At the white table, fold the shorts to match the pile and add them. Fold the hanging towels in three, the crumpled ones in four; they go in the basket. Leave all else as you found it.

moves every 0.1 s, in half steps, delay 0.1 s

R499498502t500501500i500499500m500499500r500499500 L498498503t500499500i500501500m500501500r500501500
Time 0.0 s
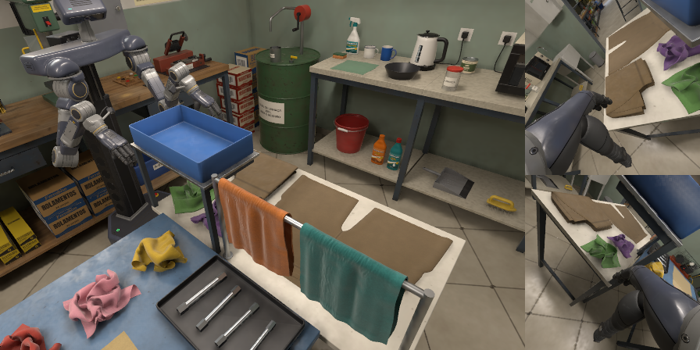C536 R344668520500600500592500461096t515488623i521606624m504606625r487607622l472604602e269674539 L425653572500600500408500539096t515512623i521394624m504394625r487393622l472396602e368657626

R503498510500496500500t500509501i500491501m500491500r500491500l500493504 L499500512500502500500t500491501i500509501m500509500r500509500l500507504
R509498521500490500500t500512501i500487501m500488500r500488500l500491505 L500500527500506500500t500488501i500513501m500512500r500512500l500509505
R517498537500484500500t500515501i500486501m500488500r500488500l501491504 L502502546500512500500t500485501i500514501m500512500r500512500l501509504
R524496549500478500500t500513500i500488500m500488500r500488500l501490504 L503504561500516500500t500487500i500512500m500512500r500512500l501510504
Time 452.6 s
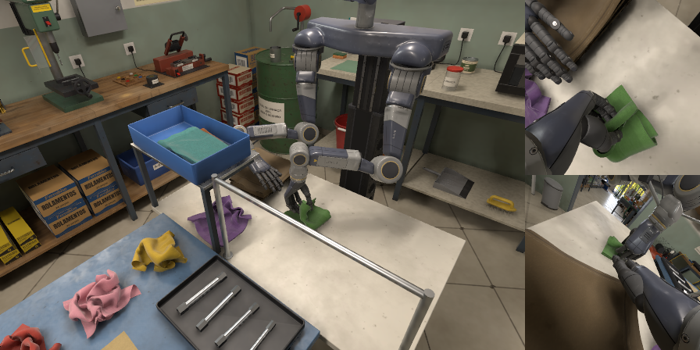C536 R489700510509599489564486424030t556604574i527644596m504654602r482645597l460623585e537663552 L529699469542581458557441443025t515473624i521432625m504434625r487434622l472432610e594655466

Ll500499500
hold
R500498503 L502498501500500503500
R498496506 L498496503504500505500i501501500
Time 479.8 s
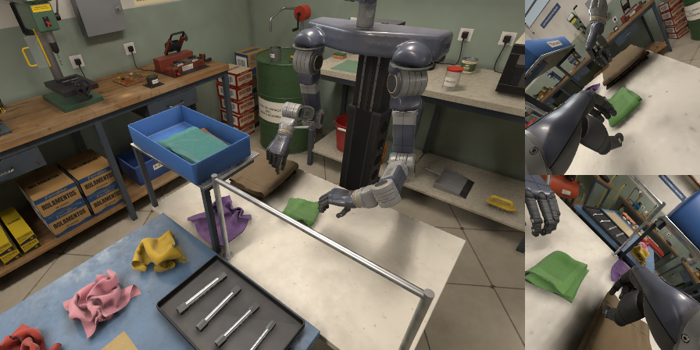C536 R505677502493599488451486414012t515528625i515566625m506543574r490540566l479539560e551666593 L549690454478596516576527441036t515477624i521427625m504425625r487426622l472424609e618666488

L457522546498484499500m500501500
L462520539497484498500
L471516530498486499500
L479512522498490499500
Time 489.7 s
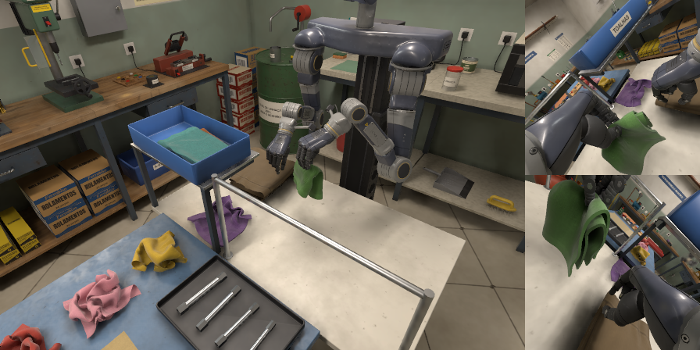C536 R505677502493599488451486414012t515528625i515566625m506543574r490540566l479539560e550666593 L525649471480598495595521522002t517466624i521448626m504450626r487453621l472451610e609665481

R502496501 L502496501
R502488501e506488499 L502488501e502486494
R502476501e506474499 L502476501e504474495
R500466503e502464501 L502466501e502464501
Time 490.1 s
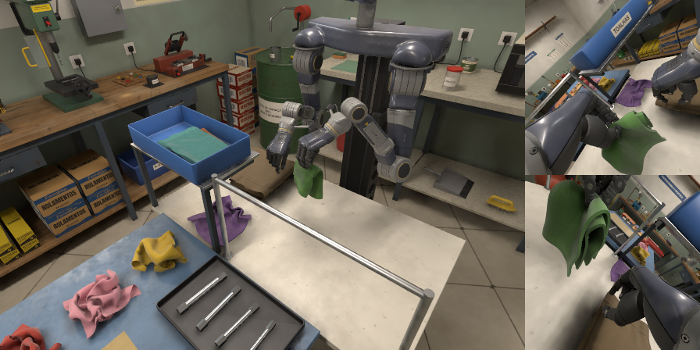C536 R506676502493599488451486414012t515528625i515566625m506543574r490540566l479539560e551665593 L525648471480598495595521522002t517466624i521448626m504450626r487453621l472451610e609663480

R502458501e497460500 L502456504e498460496
R502448501e495460496 L500446503e492454487
R502448501e496460495 L500448503e494454488
R502456501e498460499 L502456501e500458497
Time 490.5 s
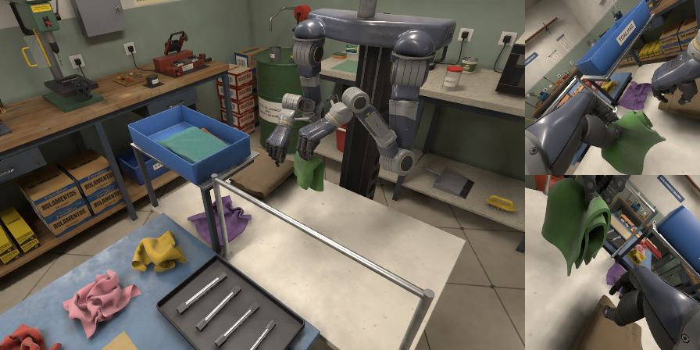C536 R506666502493599488451486414012t515528625i515566625m506543574r490540566l479539560e550657592 L525639471479598495595521522002t517466624i521448626m504450626r487453621l472451610e608654478

R500460503e500460500 L502460501e502460501
R500458503e500460500 L502458501e500460500
R502456501e498460499 L502458501e498458499
R502456501e498460499 L502456501e498458499
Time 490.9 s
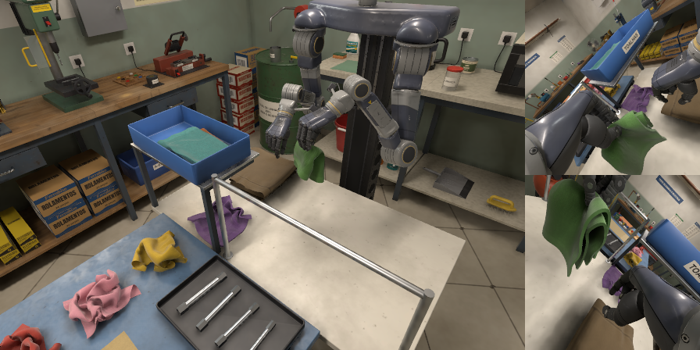C536 R505657502493599488451486414012t515528625i515566625m506543574r490540566l479539560e550648592 L525629471480598495595521522002t517466624i521448626m504450626r487453621l472451610e608645478

R502458501e500460500 L502458501e498458499
R502462501e502458501 L500460503e502460501
R502460501e500458500 L500458503e500458500
R500458503e502458501 L502460501e500460503
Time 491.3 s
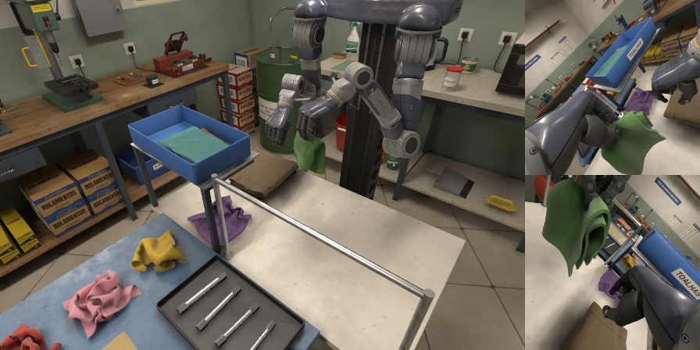C536 R505648502493599488451486414012t515528625i515566625m506543574r490540566l479539560e550639592 L525620471480598495595521522002t517466624i521448626m504450626r487453621l472451610e608636478

R500458503e500458500 L502460501e502460501
R502460501e500460500 L502458501e500460500
R502458501e500460500 L502458501e498458499
R502460501e502458501 L503460502e502460501
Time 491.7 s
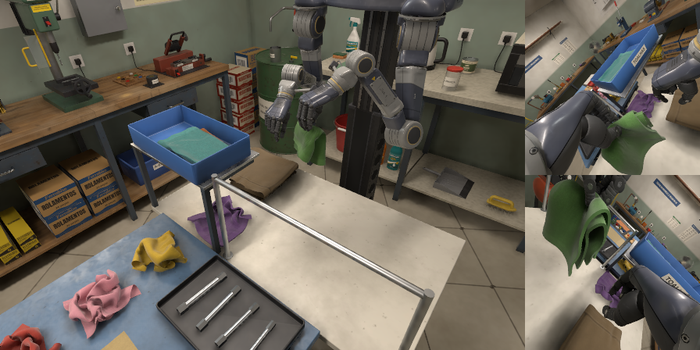C536 R505639502493599488451486414012t515528625i515566625m506543574r490540566l479539560e550630592 L525611471480598495595521522002t517466624i521448626m504450626r487453621l472451610e608627478

R502468501e504456505 L503468502e506464512
R502480501e505468506 L500480503e507474515
L500492503
hold
